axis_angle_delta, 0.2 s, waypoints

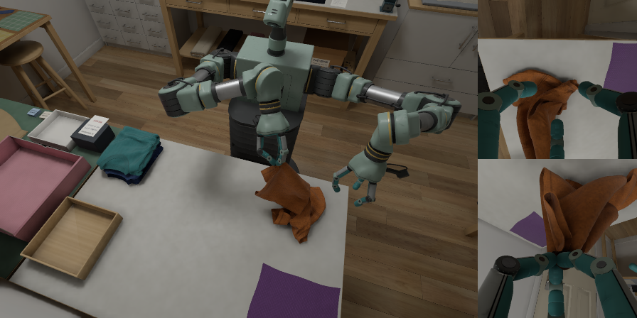R 467 106 257, 52 33 -79, -34 93 16, 0, tips 0 -9 143, 7 3 143, -7 2 142. L 475 339 203, 22 -6 -97, 85 51 16, 59, tips 0 38 147, 32 -19 147, -32 -19 146. Base. Camera 911 119 863, -56 -17 -81, -28 96 0

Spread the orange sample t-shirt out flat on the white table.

right position: 1.9 -1.5 6.5; rotation: 0.47 -0.84 0.28 6.6; gripper: 2.3; thumb: 0.0 2.1 -1.4; index: -2.7 -1.5 -2.4; middle: 2.8 -1.4 -2.3
left position: -0.3 0.7 0.9; rotation: -0.77 -0.57 0.30 3.5; gripper: 6.0; thumb: 0.0 0.0 0.0; index: -0.1 0.0 0.0; middle: 0.0 0.0 0.1
base: 0.0 0.1 0.0
